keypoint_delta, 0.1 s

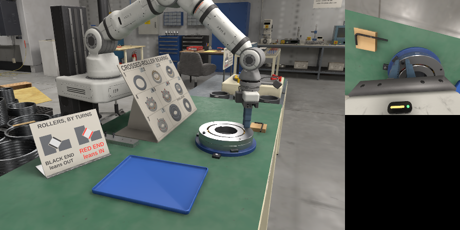R 258 326 889, -1 100 1, -11 0 -99, 16. Base. Camera 389, 0 31 95, 100 1 0

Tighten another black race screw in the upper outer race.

R499500500485501498519501502
